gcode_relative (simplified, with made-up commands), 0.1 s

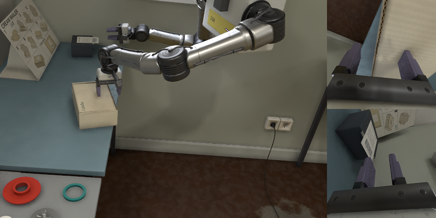R 387 -565 125, 89 -44 -14, 13 -6 99, 30. L 540 -79 86, 1 0 -100, 100 -9 1, 76. Base. Camera 956 1243 965, -38 -73 -57, -91 40 10

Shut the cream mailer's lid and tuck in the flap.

T2 G91 G1 X-0.1 Y0.4 Z2.9 A0.0 B0.0 C0.0 S75.9
